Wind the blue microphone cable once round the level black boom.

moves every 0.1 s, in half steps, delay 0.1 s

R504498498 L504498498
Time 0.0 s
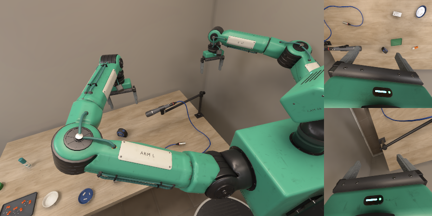C541 R565621467500600500402500480110e644580418 L440616392499600500402500480110e441571298

L502500497
L497506490500496500500
R502498497 L490516483497488500500
L485530474494480501500
L478546466494472501500
L477562458493466500500
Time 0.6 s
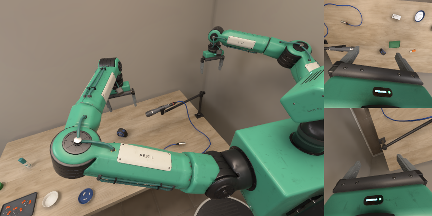C541 R565621467500600500402500480110e644580418 L437621388500600498405499470110e438576295

L476576452492460501500e478556476
L481590446489456502500e475568476
L489602444487452500500e476576475
L501612446486450502500e478582479
L516622449485450504500e480592483
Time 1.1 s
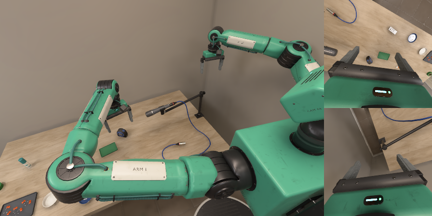C541 R565621467500600500402500480110e644580418 L432645375502599489424495435110e432595287

L534630455485450504500e483600492
L551632463486452505500e488606496
L567628471487454508500e494612505
L587622481488456509500e498628516
L604616491491460508500e504634528
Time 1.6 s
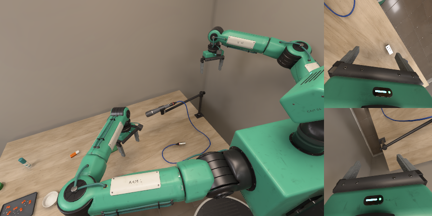C541 R565621467500600500402500480110e644579418 L444680367505597478459482411110e430623287

L618602504494464511500e510630540
L626586512499466512500e517624550
L635570517502470511500e524614558
L640558520506472509500e529602565
L637542521510474510500e533588570
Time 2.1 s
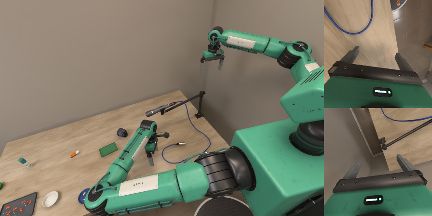C541 R565621467500600500402500480110e644580418 L472703369503597476488477403110e433648296

L633528520511478508500e535576574
L628516516514480505500e537566573
L618506514516482505500e540556570
L607498511515484504500e538546566
L594494508514486501500e534534561
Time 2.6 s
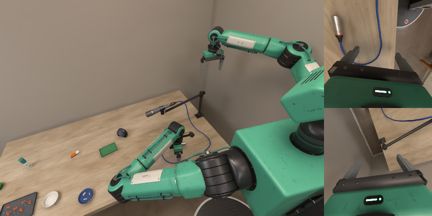C541 R565621467500600500402500480110e643579418 L509710375499599489510489401110e444670319

L581492506513488500500e530528553
L566492502513490500500e526522545
L550490500510492500500e519514534
L534492498506496499500e515508524
L518496499503498500500e509504512
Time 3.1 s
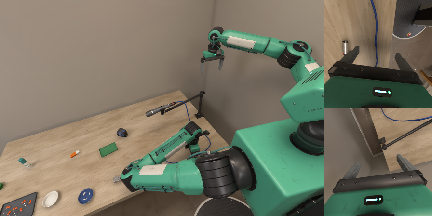C541 R565621467500600500402500480110e643579418 L526708376500600499520499402110e450675329

L508498499
hold
hold
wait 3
L502496497
hold
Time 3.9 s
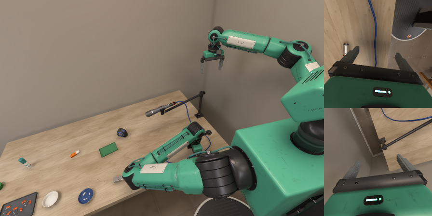C541 R565621467500600500402500480110e643579418 L528708376500600500520500402110e451675330

hold
L503498500500500500460
L503502500500500500460
L502506501500500500460
L502508501500500500460
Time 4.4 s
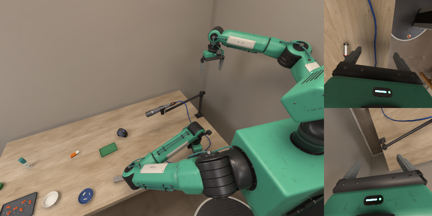C541 R565621467500600500402500480110e643579418 L528708376500600500520500402076e451675330

L500510503500500500467
L500510503
L502510501
L502508501
L502510501
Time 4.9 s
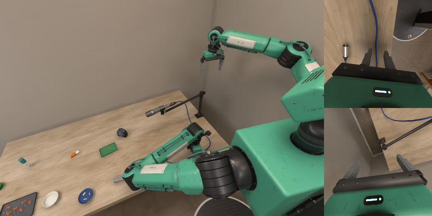C541 R565621467500600500402500480110e643579418 L528711377500600500520500402036e451676329

L500510503
L500510503
L502508504
L503508502
L502508501
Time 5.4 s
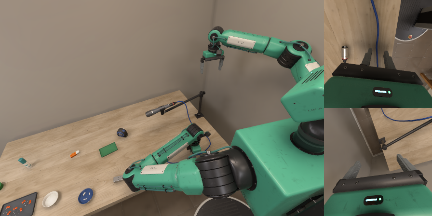C541 R565621467500600500402500480110e643579418 L527714378500600500520500402036e451676328

L500510503
L500510503
L500508503
L502508501
L503510500
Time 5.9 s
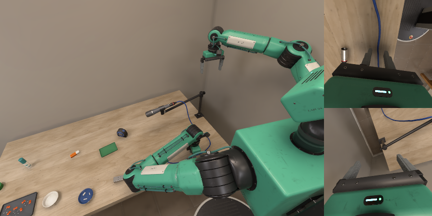C541 R565621467500600500402500480110e643579418 L527717379500600500520500402036e452677328

L504510498
L503510500
L501510498
L501510498
L501510498
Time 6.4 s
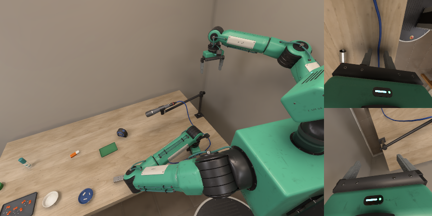C541 R565621467500600500402500480110e643579418 L527720379500600500520500402036e452678327

L501510498
L501508498
L501498498
hold
hold
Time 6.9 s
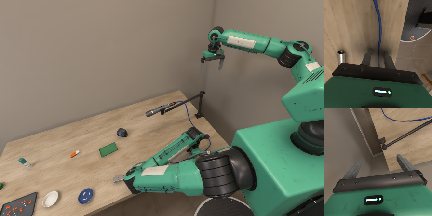C541 R565621467500600500402500480110e643579418 L527721379500600500520500402036e452678326

hold
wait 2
L504498498
L504496498500500500464
hold
hold
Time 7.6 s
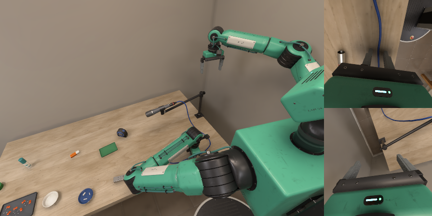C541 R565621467500600500402500480110e643579418 L527721379500600500520500402010e452678326

hold
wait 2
R504498501 L500488497500502500500
R508496503500502500500 L497472498496504499500
R510494507498504499500 L494446495491506498500
R513492512497504500500 L489424494490510497500
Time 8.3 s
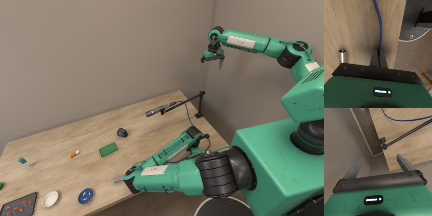C541 R565620468501600500402500481110e643579418 L527717379501600498518498402005e451676328

R518492519496506499500 L485406494491514498500e483460532
R522490524494510498500 L479392494493516500500e467428540
R524490528494512498500 L474388495496516499500e455396539
R527488528494514498500 L468388496500516500500e451378525
R525490524494514498500 L464388495504516501500e453372509
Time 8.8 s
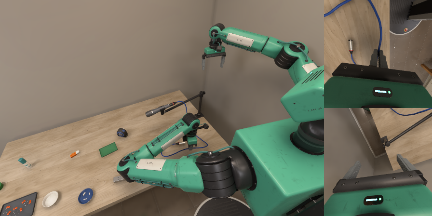C541 R570618475502600495401501489110e639581418 L521691378501600492506492400005e442655336

R524492518492512497500 L460390497506514502500e459378494
R522496511494512498500 L454392498508514506500e464402481
R517496508494512498500 L450394500510516507500e472410471
R515498504494510498500 L446398502511518508500e475424464
R510500500497506498500 L442400504511518508500e480438460
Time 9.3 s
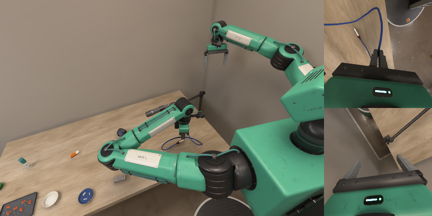C541 R574617479503599488400503500110e635582418 L509663378497600500491500400005e433628330

R508502499498504499500 L438404503511518508500e482444451
L432404507511520508500e488450453
L427408507512522511500e489466452
R504498495500500500500 L423414509510524513500
L419420511511528516500
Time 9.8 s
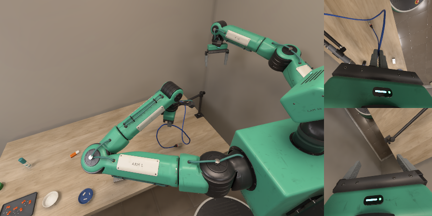C541 R575617479503599486400504503110e634583418 L490638379490599512473509404005e430617316

L416426515512530517500
L416436519513532520500
R504498498 L416444525510534520500
L419452531506534519500
L418460539501536518500
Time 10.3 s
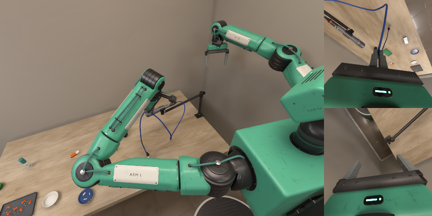C541 R575617479503599486400504503110e634583418 L467622384481595525445510417005e429616307

L419468547496536515500
L425476553492538511500
L433482559488538509500
L443488562487536508500e507490550
L457492567487536508500e509480552
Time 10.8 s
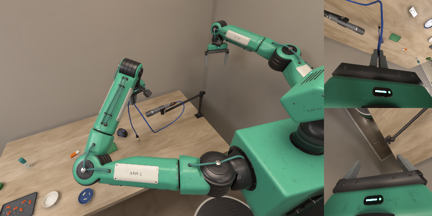C541 R575617479503599486400504503110e634583418 L447615398481595525420499440005e429615314

L468494569490538507500e511478556
L481496568491538506500e513484560
L493498570492538507500e515476559
L504498568492540507500e516478555
L513496565492540507500
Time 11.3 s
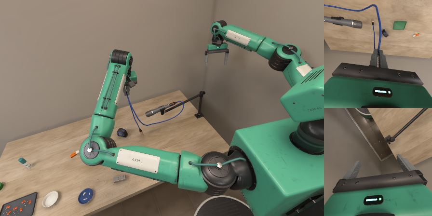C541 R575617480503599486400504503110e634583418 L440614416484596521405490471005e433609328

L523498562495538506500
L527498560495538506500
L531496556496540505500
L536496555496540505500
L543496553495538506500
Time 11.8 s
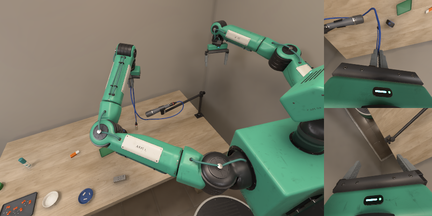C541 R575617480503599486400504503110e635583418 L444614431486597521401485504005e437607340

L549496552495538506500
L554494548498538506500
L558492546498540506500
L561490541498540506500
L564490538498540506500e533484545
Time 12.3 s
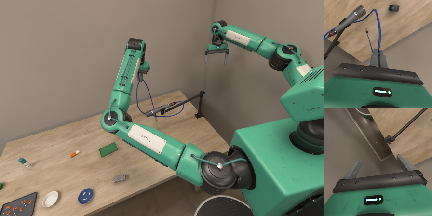C541 R575617480503599486400504503110e635582418 L458613446489597521411481542005e446604356

L568488536500538507500
L570486533501538506500
L574486531501540506500
L574484531500540507500
L575480529500538507500
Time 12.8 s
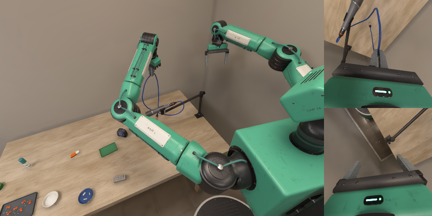C541 R575617480503599486400504503110e634583418 L475611456492597524433477571005e454601366

L578476529501538506500
L580470527502540507500e545476539
L578468529502538507500e551470541
L580464530502538507500
L580462533504538508500
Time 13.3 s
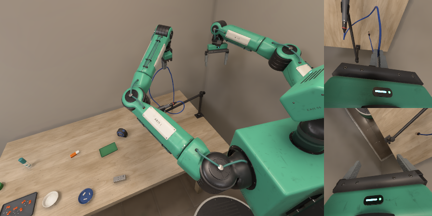C541 R575617479503599486400504503110e635583418 L495604464494596526463474589005e466594376

L580458533504540508500
L580456533504538508500
L574456528505534506500
L565460524505528506500
L545470517504520505500
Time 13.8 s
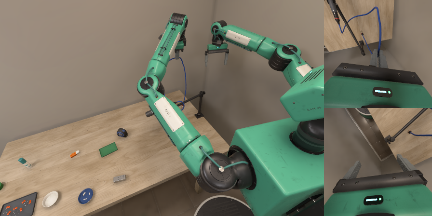C541 R575617480503599486400504503110e634583418 L513595473497595530494470595005e479588383

L528482509502512504500
L512492504502506501500
hold
hold
hold
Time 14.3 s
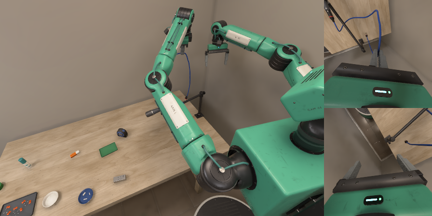C541 R575617480503599486400504503110e635582418 L520591476498595532505468595005e486585386

hold
hold
R504498495
R506498492
hold
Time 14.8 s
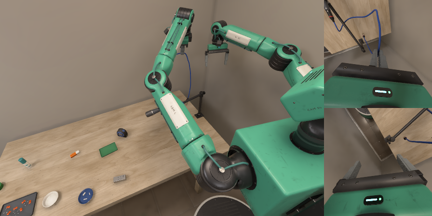C541 R576617479503599486400504503110e635582418 L520591476498595532505468595005e486585386

hold
R501498496
hold
hold
hold
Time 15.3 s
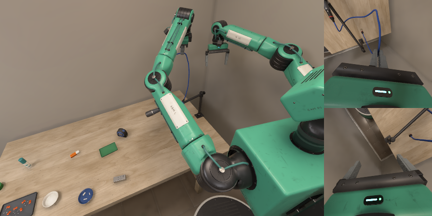C541 R576617479503599486400504503110e636582418 L520591476498595532505468595005e486585386

L507488498502504501500
L511476498503508502500
L518454499509514504500e520474500
L528436499512522507500e527464498
L537418498516528509500e535458497
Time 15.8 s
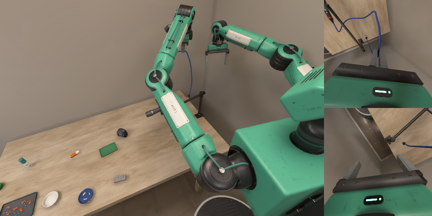C541 R576617479503599486400504503110e636582418 L522584476498593536513465593005e489580385

L542410494517532510500e540456497
L548408486516534512500e540456493
L550414477516534512500e535458494
L554424465513534512500e524464488
L558434453513536512500
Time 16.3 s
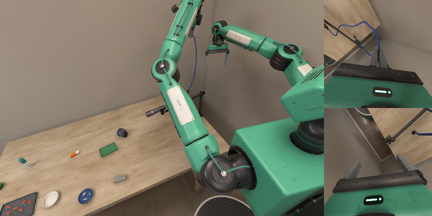C541 R576617479503599486400504503110e636582418 L534562474501588548543456579005e496569382

L563446440512536514500
L566458429510534513500
L569470419510532510500
L570480410508530506500
L571494406508526503500e479502492
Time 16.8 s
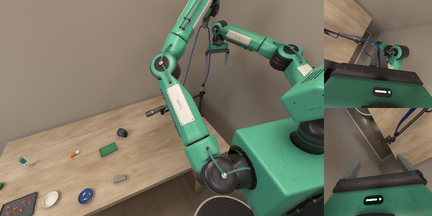C541 R576617479503599486400504503110e635582418 L551551457508583555569456557005e493566379

L570504405509524502500
L566516402508520499500
L565526404507518498500
L561534406504516498500
L561540406503514500500
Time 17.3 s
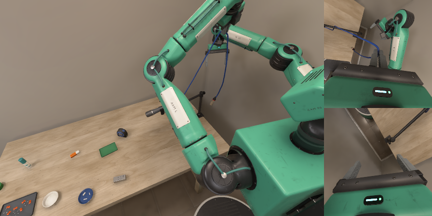C541 R576617479503599486400504503110e635582418 L568556433518579559579453540005e488569378

L558548406501514498500e492516507
L553556410500514497500e492518507
L545566417495512496500e492526511
L537574425492510497500e494532515
L522578444491508498500
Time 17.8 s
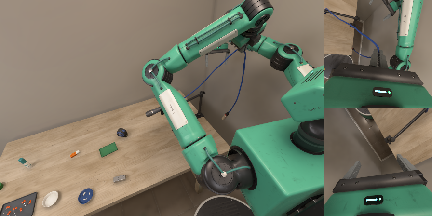C541 R576617479503599486400504503110e635582418 L581571410526579556582451530005e486573380

L508582463491504498500
L489590482488502503500
L474598495484500511500
L461600508481498516500
L452600517480498517500
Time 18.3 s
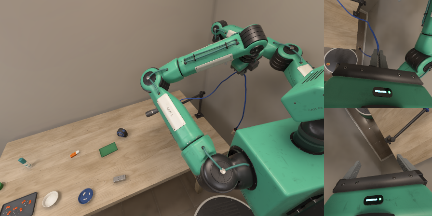C541 R576617479503599486400504503110e635582418 L580595404524585547584458533005e481586383

L446598519480498517500
L441596518480498517500e462554494
L440596513481500516500e458554489
L440596507482500511500e455560483
L440596497480500510500
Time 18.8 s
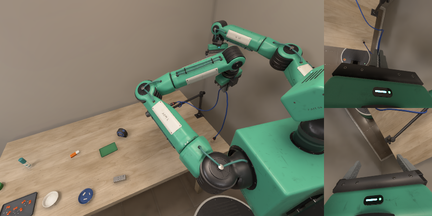C541 R576617479503599486400504503110e636582418 L565622409511595530589477540005e471601381

L438594489477500510500
L437594480477500510500
L436592475478500509500
L437590467480500507500
L437586465481500506500
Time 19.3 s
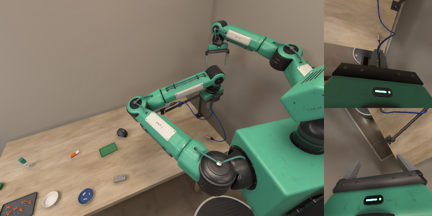C541 R576617479503599486400504503110e635582418 L548647406503599511590493543005e459616373

L435584463485500504500
L432582464489498504500e449540439
L429580461e443534427
L428576463e444534418
L428576463e448530413
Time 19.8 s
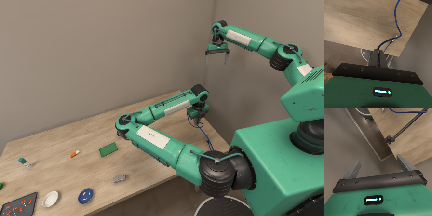C541 R576617479503599486400504503110e635583418 L529670396500600500590500544005e444627355

L427574465e455524411
L425576466
L425576471
L429580474500500500500
L431582478
